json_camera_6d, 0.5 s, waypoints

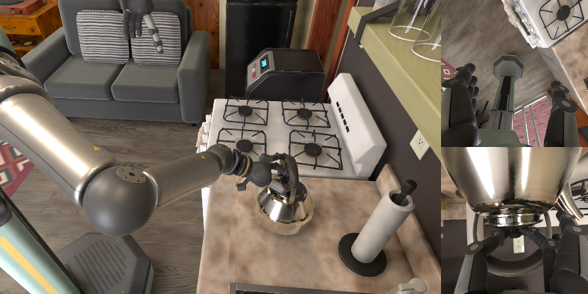R 201 96 834, 88 28 37, -10 -66 75, 12, tips 0 -16 144, 23 78 145, 0 14 145, -23 77 145. L -229 -326 880, -1 73 68, 68 50 -53, 126, tips 0 76 145, 23 -74 147, 0 -74 147, -23 -74 147. Camera 1640, 0 -73 -68
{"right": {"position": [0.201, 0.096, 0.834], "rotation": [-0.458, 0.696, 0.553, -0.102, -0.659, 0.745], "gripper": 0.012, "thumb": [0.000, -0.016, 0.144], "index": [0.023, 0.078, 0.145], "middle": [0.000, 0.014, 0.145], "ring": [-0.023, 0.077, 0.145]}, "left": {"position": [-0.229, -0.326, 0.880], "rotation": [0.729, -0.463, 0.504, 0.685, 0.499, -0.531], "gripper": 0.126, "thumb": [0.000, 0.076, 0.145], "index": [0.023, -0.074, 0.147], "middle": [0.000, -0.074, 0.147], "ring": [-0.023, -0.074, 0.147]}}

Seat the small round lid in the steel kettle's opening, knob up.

{"right": {"position": [0.202, 0.101, 0.837], "rotation": [-0.466, 0.698, 0.543, -0.105, -0.654, 0.750], "gripper": 0.000, "thumb": [0.000, -0.007, 0.140], "index": [0.023, 0.078, 0.145], "middle": [0.000, -0.001, 0.139], "ring": [-0.023, 0.078, 0.145]}, "left": {"position": [-0.228, -0.326, 0.880], "rotation": [0.729, -0.462, 0.505, 0.685, 0.500, -0.530], "gripper": 0.126, "thumb": [0.000, 0.076, 0.145], "index": [0.023, -0.074, 0.147], "middle": [0.000, -0.074, 0.147], "ring": [-0.023, -0.074, 0.147]}}
